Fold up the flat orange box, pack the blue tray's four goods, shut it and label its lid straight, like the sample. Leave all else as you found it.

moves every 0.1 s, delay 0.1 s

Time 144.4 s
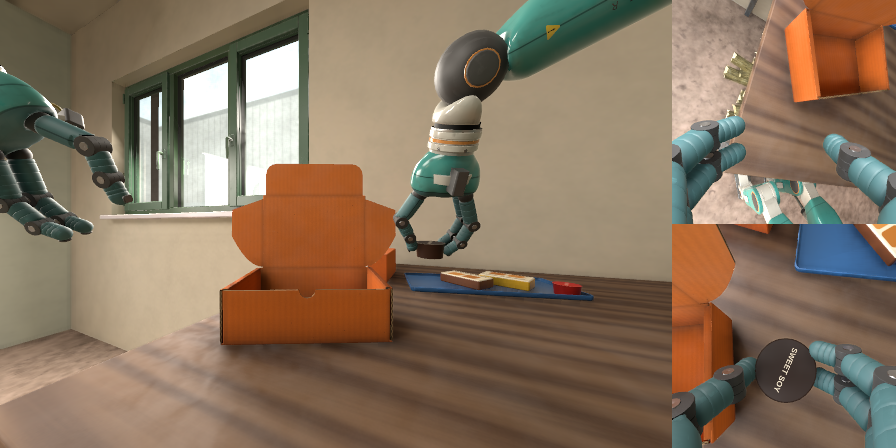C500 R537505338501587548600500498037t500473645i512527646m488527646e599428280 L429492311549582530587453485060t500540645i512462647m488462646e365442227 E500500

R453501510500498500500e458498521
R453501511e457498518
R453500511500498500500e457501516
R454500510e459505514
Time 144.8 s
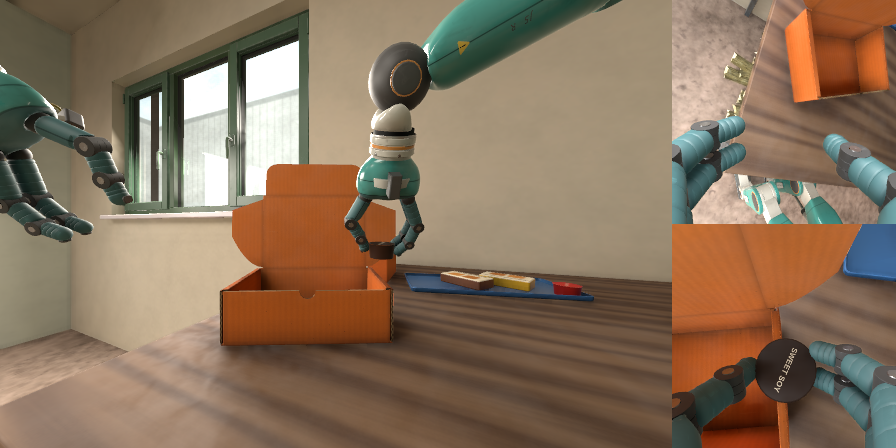C500 R517506342500587548600500500037t500473645i512527646m488527646e582427289 L429492311549582530587453485060t500540645i512462647m488462646e366442227 E500500

R453500510500499501500e458505511
R454501510500499501500
R455500510500498500500
R458501510
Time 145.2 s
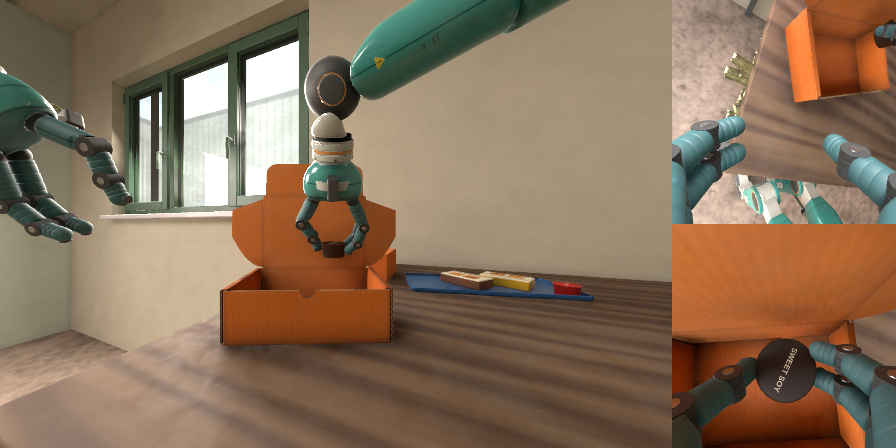C500 R496506347499588548600500501037t500473645i512527646m488527646e563430294 L429492311549582530587453485060t500540645i512462647m488462646e366442227 E500500

R467500508501499501500
R479500504
R491500502
hold
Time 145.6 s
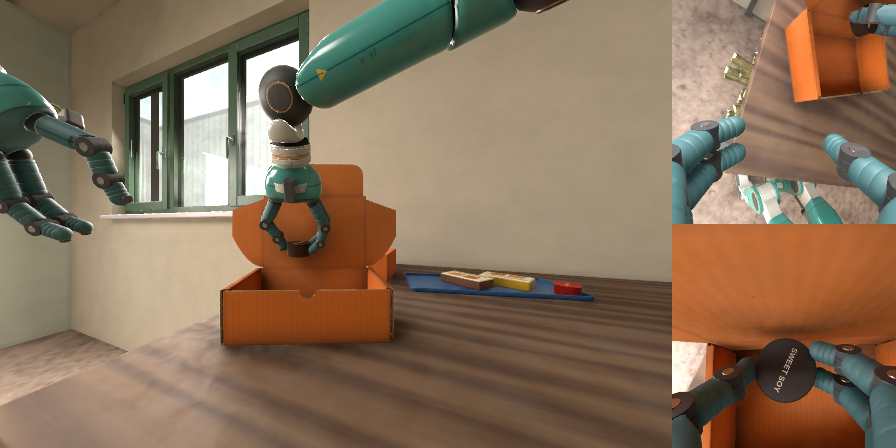C500 R482506350499588548600500503037t500473645i512527646m488527646e550434296 L429492311549582530587453485060t500540645i512462647m488462646e366442227 E500500

hold
hold
R500508500
R500518499
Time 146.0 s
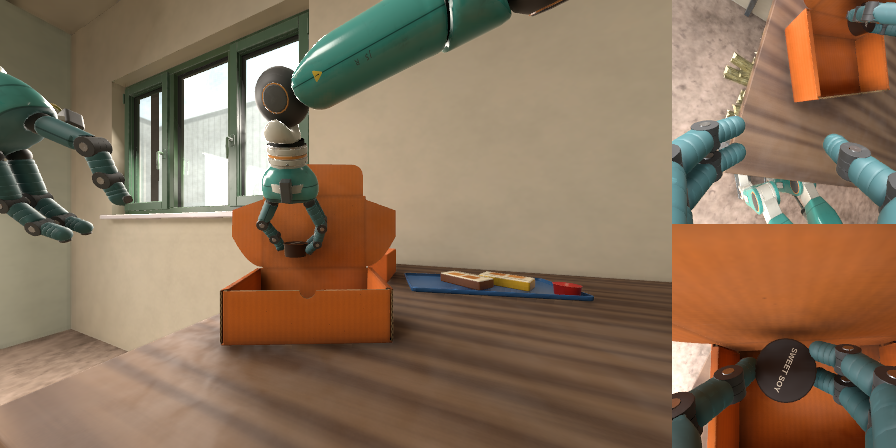C500 R481506350498587549600501503037t500473645i512527646m488527646e549434296 L429492311549582530587453485060t500540645i512462647m488462646e366442227 E500500

R500532498
R501541498
R501543497e493518506
R500536498
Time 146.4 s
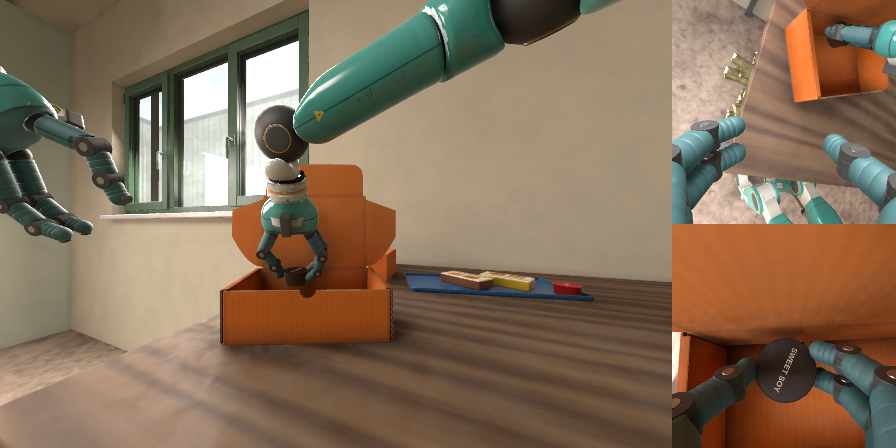C500 R481519349498588548600500503037t500473645i512527646m488527646e548440298 L429492311549582530587453485060t500540645i512462647m488462646e366442227 E500500

R500525499
R500515499
R500506500
R500502500
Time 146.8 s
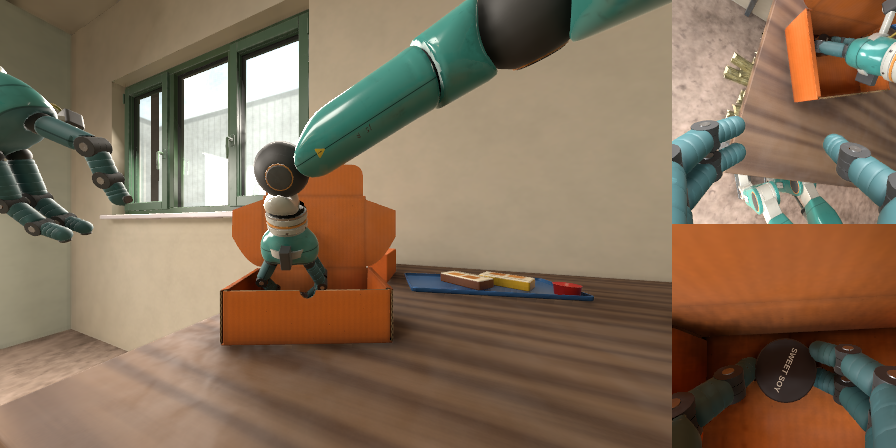C500 R481531349498587548600500503037t500473645i512527646m488527646e546445300 L429492311549582530587453485060t500540645i512462647m488462646e366442227 E500500

hold
hold
Rt500504499i500497499m500497499
Rt500499500i500499500m500500501
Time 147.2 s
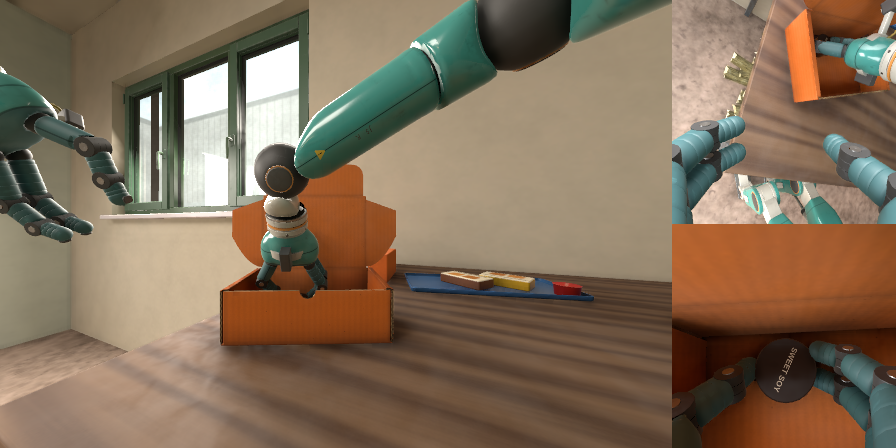C500 R481531349498587548600500503037t500473645i512527646m488527646e546446300 L429492311549582530587453485060t500540645i512462647m488462646e366442227 E500500

Rt500498500i500502500m500502500
Rt500498500i500503500m500503500
Rt500497500i500504500m500504500
Rt500496500i500504500m500504500
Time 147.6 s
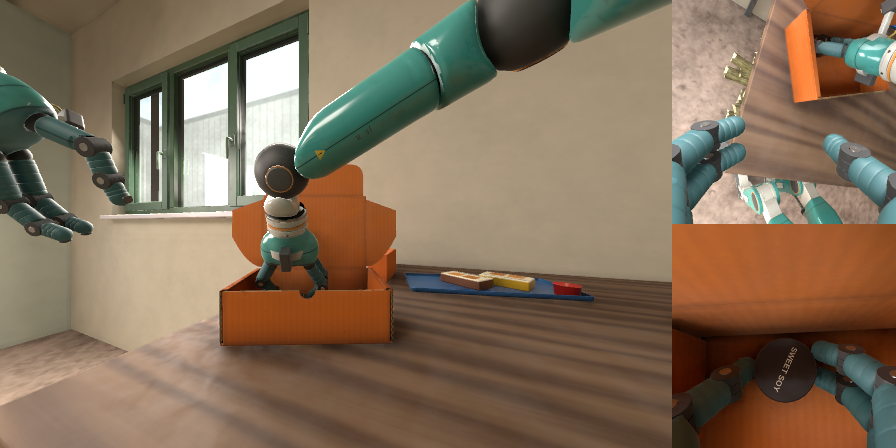C500 R481531349498587548600500503042t500470645i512529647m488529646e546446300 L429492311549582530587453485060t500540645i512462647m488462646e366442227 E500500

Rt500496500
hold
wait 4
R500496499
R500488498
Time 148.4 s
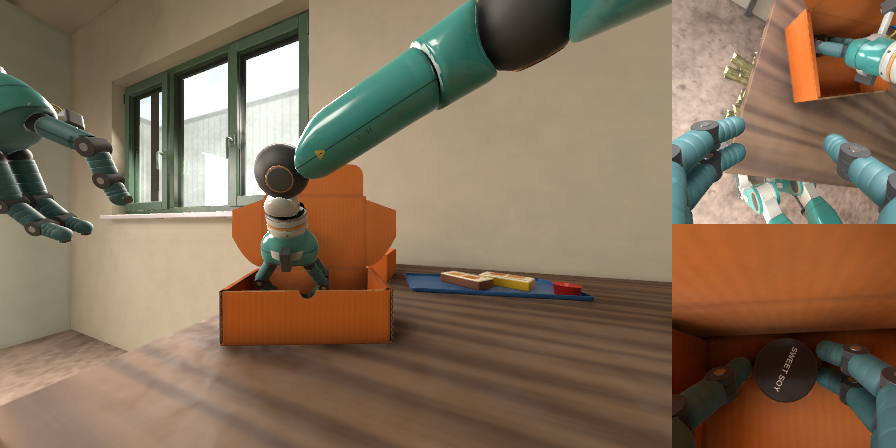C500 R481531349498587548600500503050t500466645i512533647m488533646e546446300 L429492311549582530587453485060t500540645i512462647m488462646e366442227 E500500

R500476496
R500463494
R501455492
R502453491
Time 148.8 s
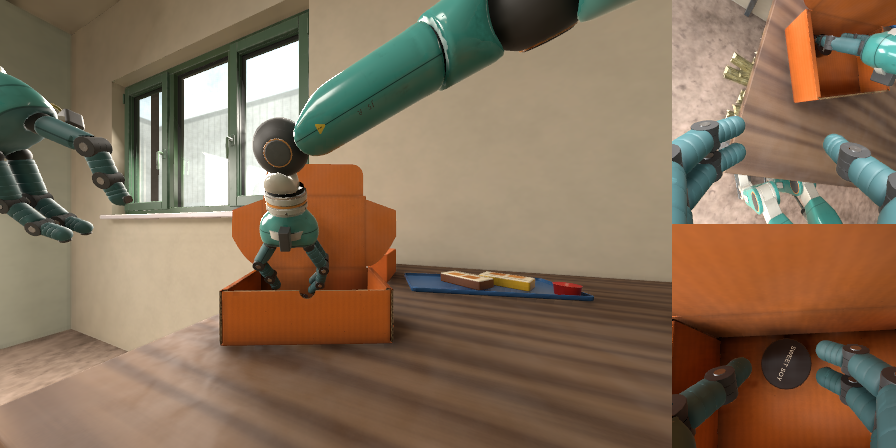C500 R481523347498587549600501503050t500466645i512533647m488533646e548440298 L429492311549582530587453485060t500540645i512462647m488462646e366442227 E500500

R512463491t500495500i500505500m500505500e515475490
R529479492499500499500
R542493493
R548499493499501499500
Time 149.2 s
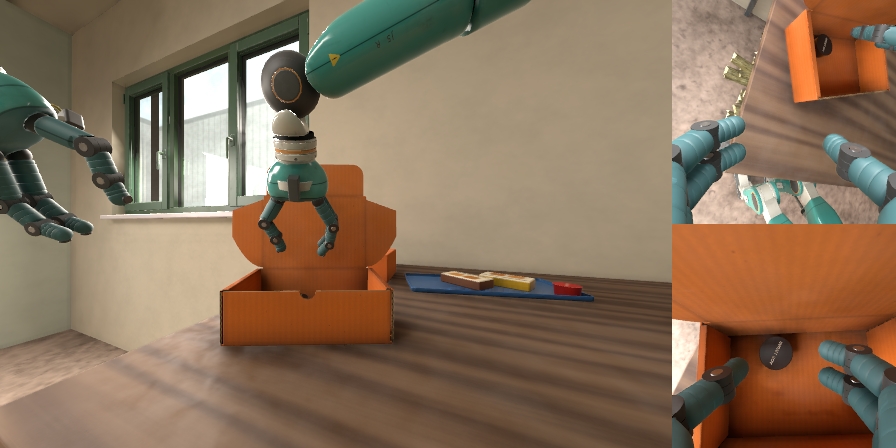C500 R488505343498588548600500503056t500463645i512536647m488536646e556430294 L429492311550581530587453485060t500540645i512462647m488462646e366442227 E500500

R549500492499501499500
R549500492i500501500e543494488
R549500493499500499500e543494485
R549500493498500499500
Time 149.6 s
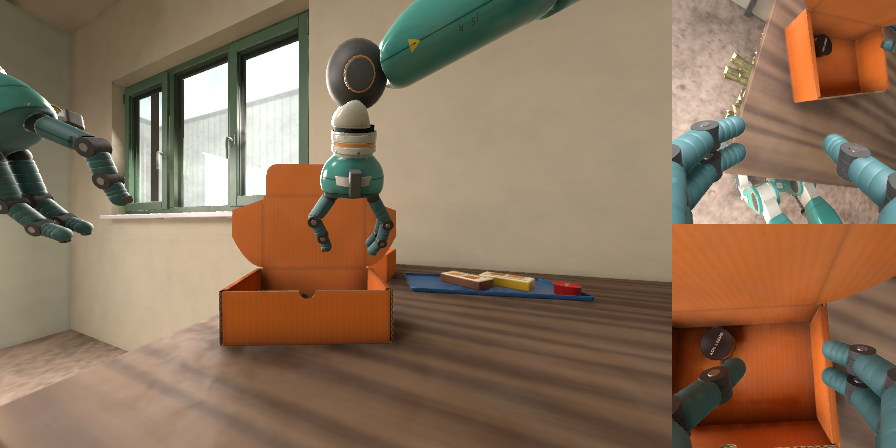C500 R506505340499588548600499502059t500461645i512537647m488537646e575427290 L429492311550582530587453485060t500540645i512462647m488462646e366442227 E500500

R549500492
R550501492
R549500494498501499500e539504478
R548500497e536505477
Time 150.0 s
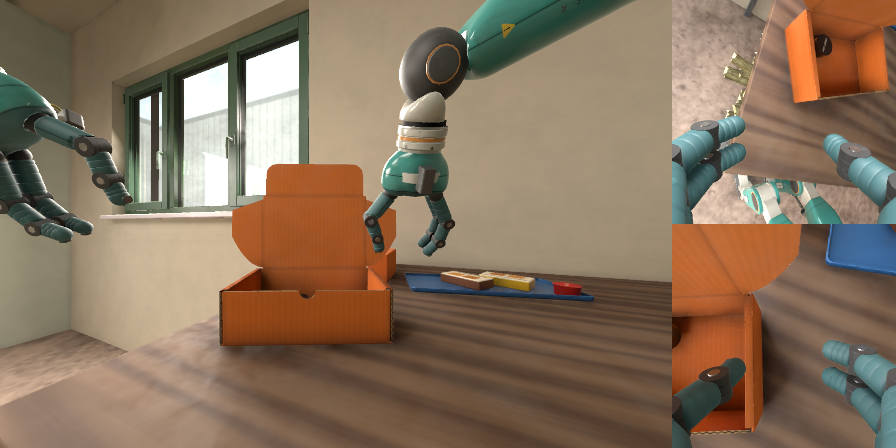C500 R530505336500589546600499503059t500461645i512538647m488537646e595428282 L429492311550582530587453485060t500540645i512462647m488462646e366442227 E500500

R547500502498501499500e534507477
R546501508498501498500e528509480
R546501514498501498500e522510484
R545500519497500498500e517508487
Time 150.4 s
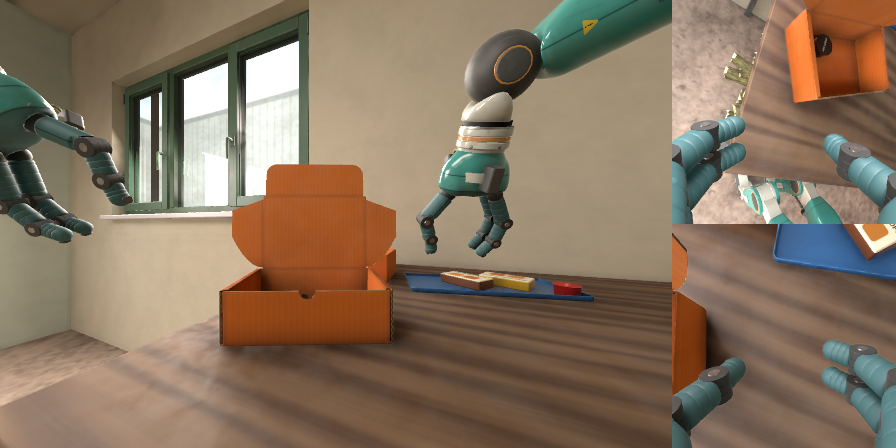C500 R551505337502590543600497501059t500461645i512538647m488537646e610431273 L429492311550582530587453485060t500540645i512462647m488462646e366442227 E500500

R544500522497500498500
R544501523497501498500
R544501523497501498500
R544501523497501498500
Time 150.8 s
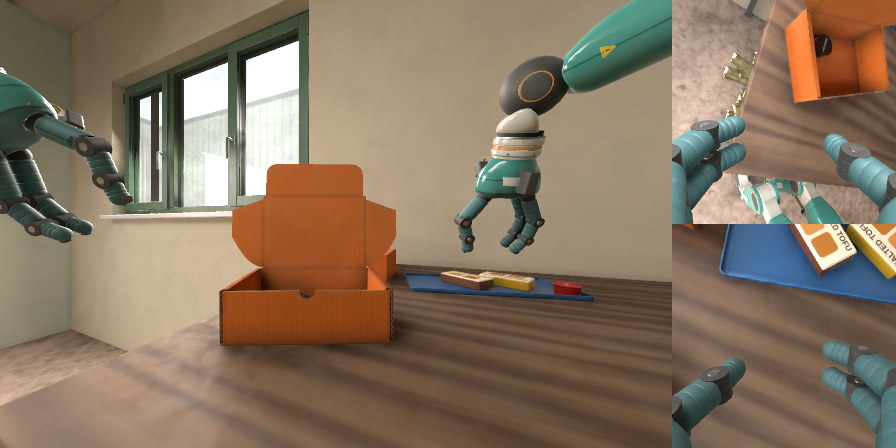C500 R570506346504592539600495501059t500461645i512538647m488537646e616435268 L429492311549582530587453485060t500540645i512462647m488462646e366442227 E500500

R544501523497501498500
R544500523498501498500
R544500523498501498500e497504507
R544501523497501498500e494504510
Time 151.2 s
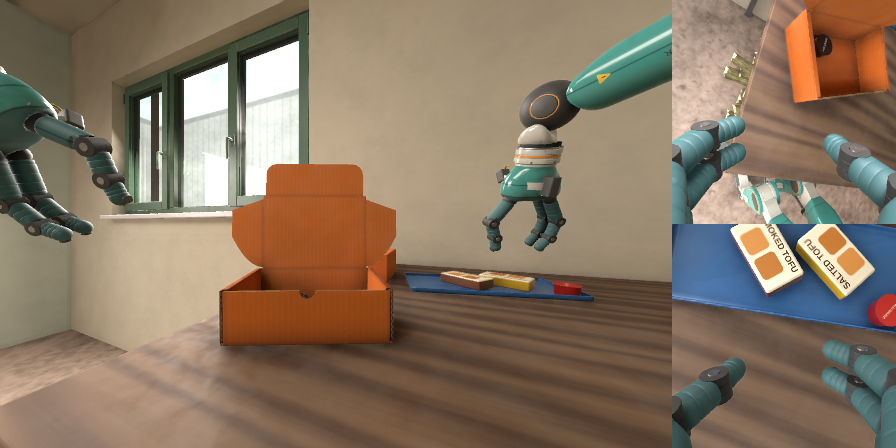C500 R587506354507593536600493500059t500461645i512538647m488537646e618438269 L429492311549582530587453485060t500540645i512462647m488462646e366442227 E500500

R543501523497500498500e492506513
R544501523497500498500
R544504521498501498500
R543511518499501498500
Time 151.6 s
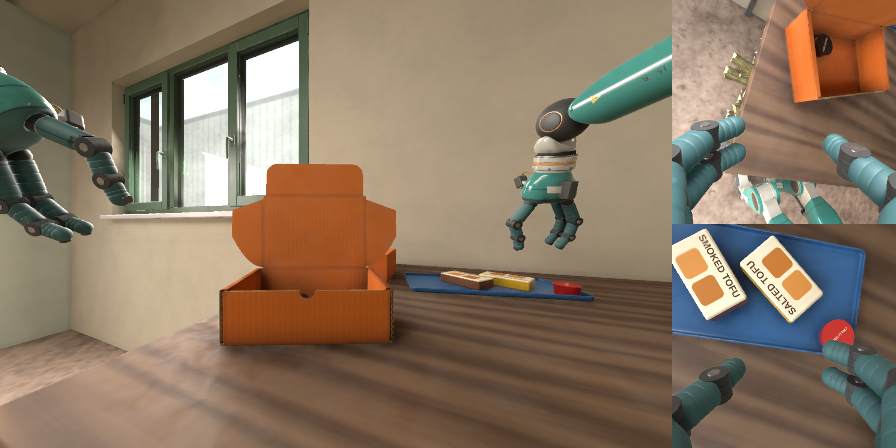C500 R609506366509595530600490500059t500461645i512538647m488537646e614441274 L429492311549582530587453485060t500540645i512462647m488462646e366442227 E500500

R538514513
R528513508
R517509504
R507504501
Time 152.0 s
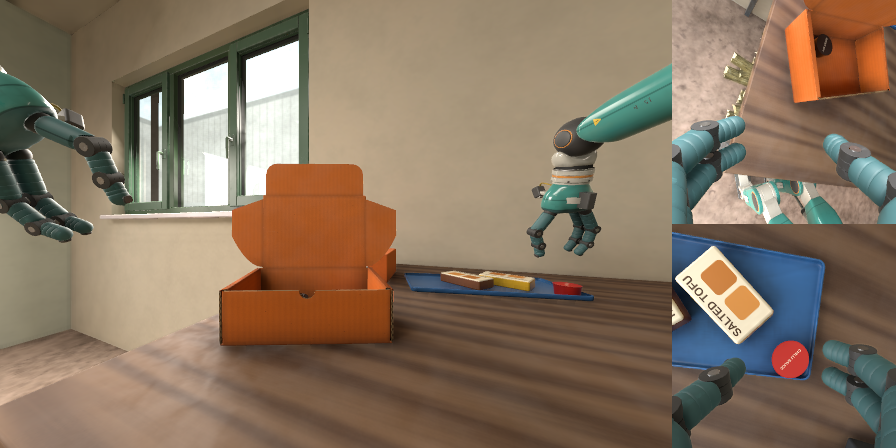C500 R624511371511595529599489499059t500461645i512538647m488537646e612448280 L429492311549582530587453485060t500540645i512462647m488462646e366442227 E500500

hold
R500500500
hold
R500504499t500501500i500499500
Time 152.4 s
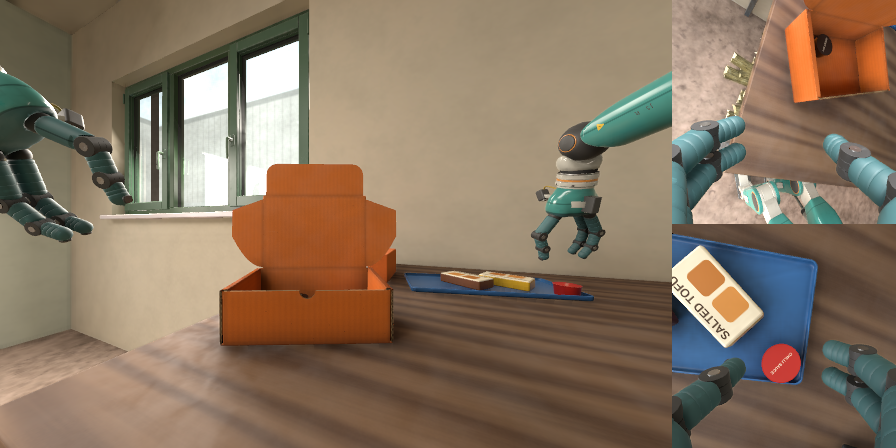C500 R627513372511595530599489499059t500461645i512538647m488537646e612449280 L429492311549582530587453485060t500540645i512462647m488462646e366442227 E500500

R501511498
R502520496
R502528495
R502529496
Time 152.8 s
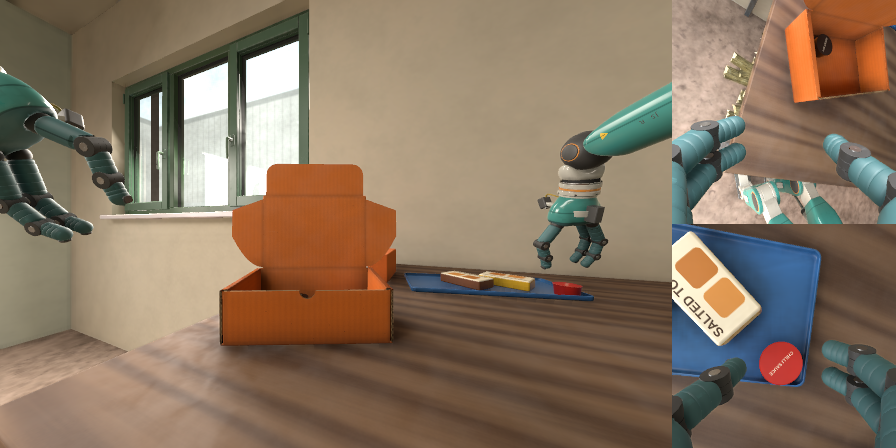C500 R627519370511595529599489499058t500462645i512537647m488537646e613451280 L429492311549582530587453485060t500540645i512462647m488462646e366442227 E500500

R501524498
R500518499
R499513500
R500509500
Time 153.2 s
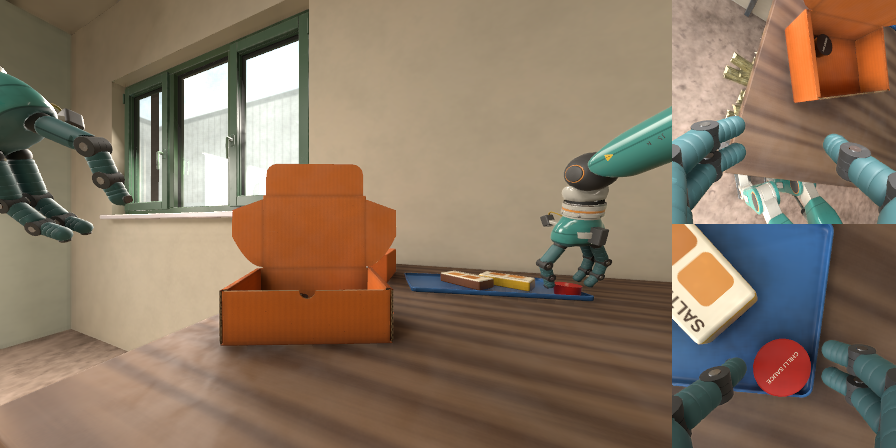C500 R628529369511595529599489499058t500462645i512537647m488537646e614455280 L429492311549582530587453485060t500540645i512462647m488462646e366442227 E500500

hold
hold
Rt500504500i500496500m500496500
Rt500512500i500488500m500488500
R500500500t500512500i500488500
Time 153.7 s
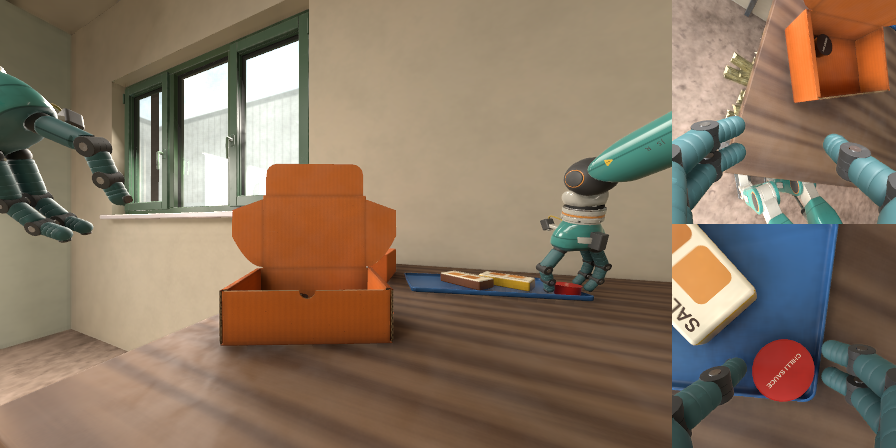C500 R628530370511595530599489499057t500463645i512536647m488537646e614456280 L429492311549582530587453485060t500540645i512462647m488462646e366442227 E500500

Rt500511500i500489500m500488500
Rt500502499i500498499m500499499
Rt500505498i500497499m500497499
Rt500509497i500495498m500495498
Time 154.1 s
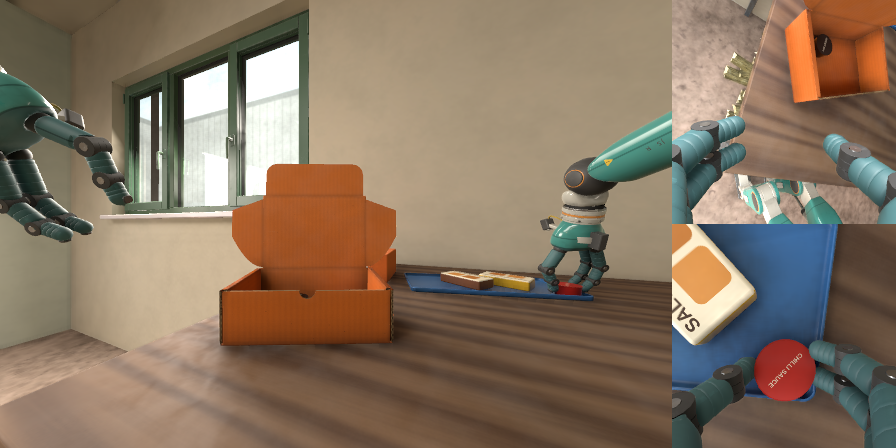C500 R628530370511595530599489499039t500471646i512527647m488528647e614456280 L429492311549582530587453485060t500540645i512462647m488462646e366442227 E500500

Rt500508498m500495499
Rt500509498i500493499m500493499
hold
hold
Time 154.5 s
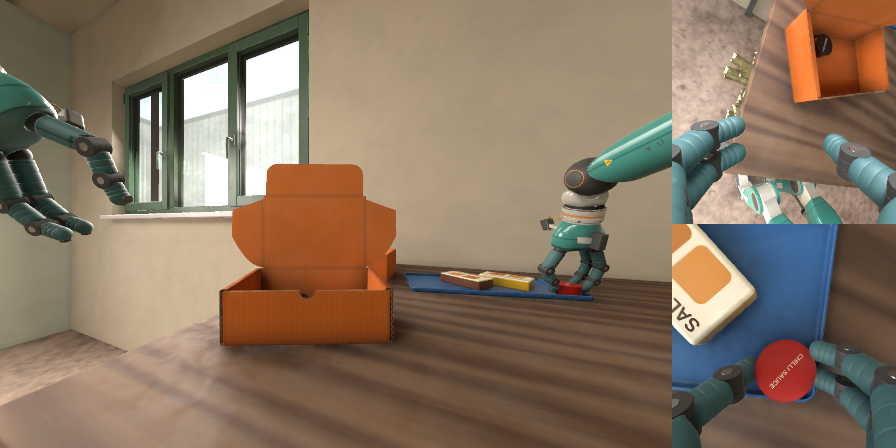C500 R628530370511595530599489499038t500472645i512527646m488528646e614456280 L429492311549582530587453485060t500540645i512462647m488462646e366442227 E500500

hold
R500499500
R500498500
R500497500
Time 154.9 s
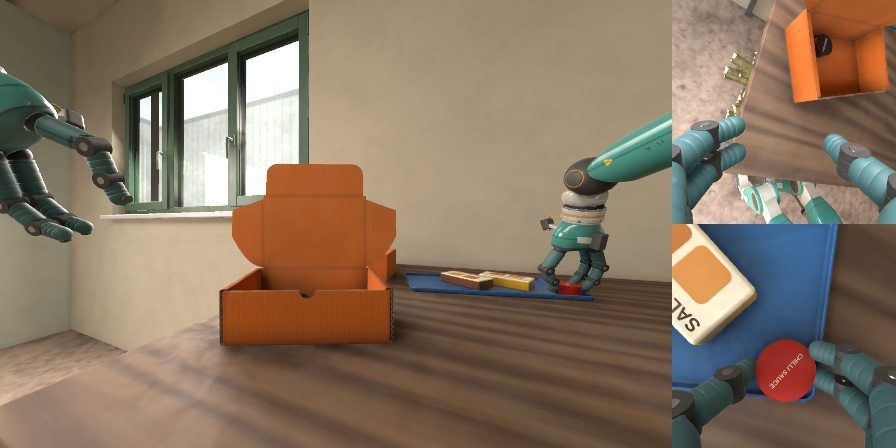C500 R627530370511595529599489499038t500473645i512527647m488528646e614456280 L429492311549582530587453485060t500540645i512462647m488462646e366442227 E500500

R500496500
R500494500
R500488500
R500482500
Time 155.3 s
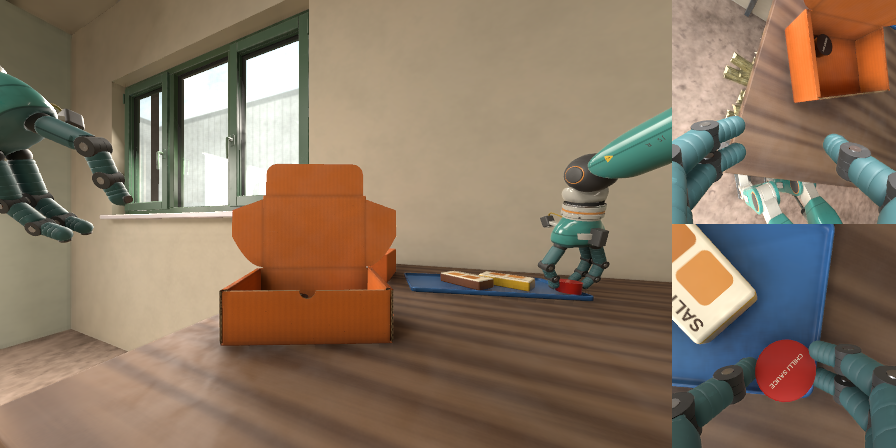C500 R628528369511595529599489499038t500473645i512527647m488528646e614455280 L429492311549582530587453485060t500540645i512462647m488462646e366442227 E500500

R500474500e498487498
R500471500
R500480500
hold
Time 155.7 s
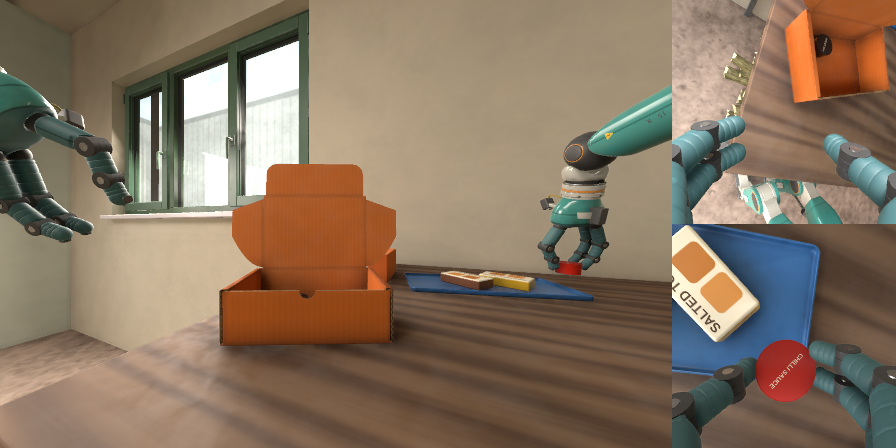C500 R627517370511595530599489499038t500473645i512527647m488528646e614450279 L429492311549582530587453485060t500540645i512462647m488462646e366442227 E500500

hold
hold
R495494499
R489486497
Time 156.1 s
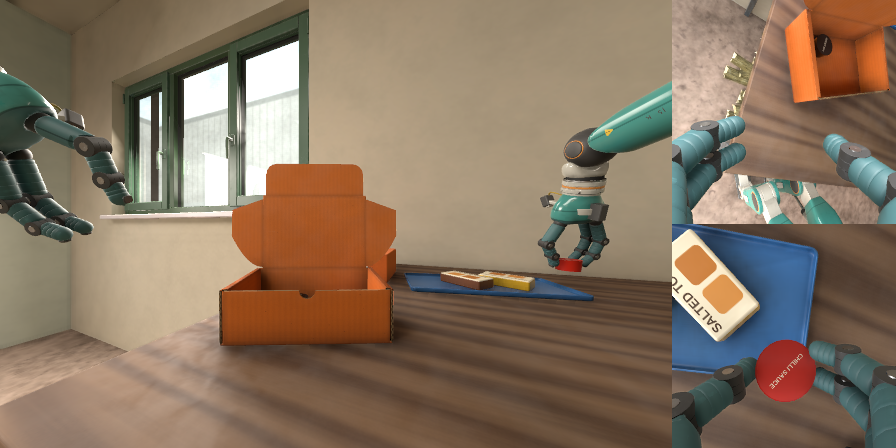C500 R627516370511595529599489499038t500473645i512527647m488528646e614450279 L429492311549582530587453485060t500540645i512462647m488462646e366442227 E500500

R481477495
R473472492
R465476488
R461485484
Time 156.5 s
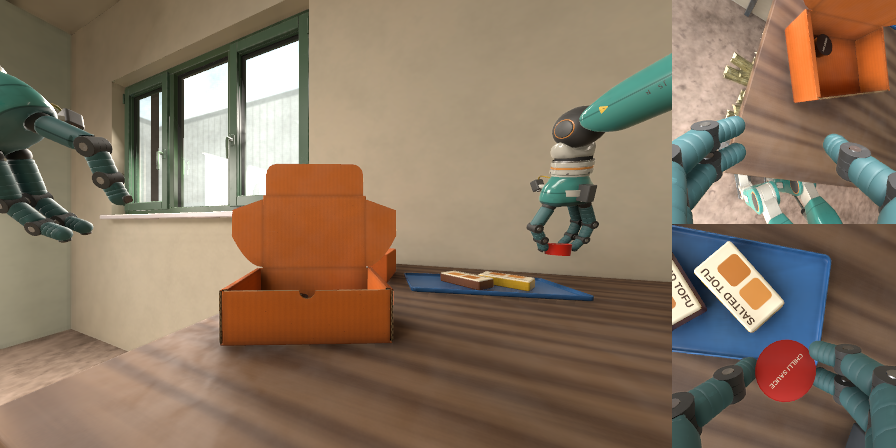C500 R620508368511595530599488499038t500473645i512527647m488528646e614444276 L429492311549582530587453485060t500540645i512462647m488462646e366442227 E500500

R458494482e502486490
R457499480e501488492
R455501479e500490494
R456502479e498492497
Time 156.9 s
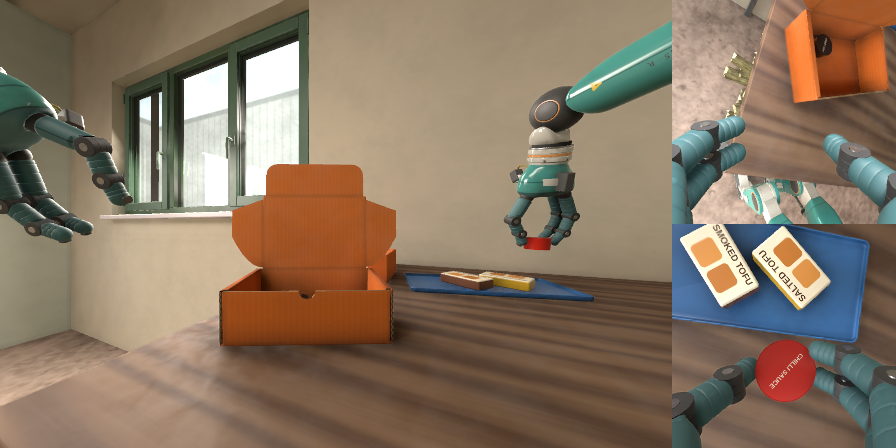C500 R599504359512595530599488499038t500473645i512527647m488528646e616438271 L429492311549582530587453485060t500540645i512462647m488462646e366442227 E500500

R455501479
R455502479
R454500479
R455501479
